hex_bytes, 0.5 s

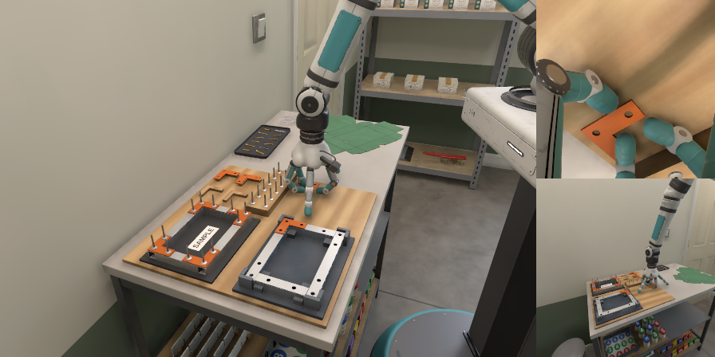R 97 552 891, 0 100 0, -90 0 44, 31, tips 0 -23 132, 113 -36 130, 14 18 132, -14 19 132, -113 -36 129. Base. Camera 560, -1 50 87, 100 3 0

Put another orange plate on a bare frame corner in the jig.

80880A805800800800E1C8008518008008008007CB7B37FC8357BB804800800800800800800
